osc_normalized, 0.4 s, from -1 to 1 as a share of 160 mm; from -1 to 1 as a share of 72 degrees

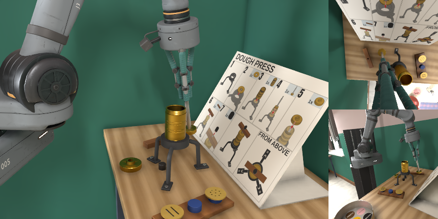R 441 350 178, 12 14 -98, 95 -29 8, 7. Base. Camera 525 -483 438, -16 93 -34, 98 17 1

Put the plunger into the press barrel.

[-0.007, -0.081, 0.577, 0.014, -0.095, 0.266, 1.00, 0.000, 0.000, 0.000]
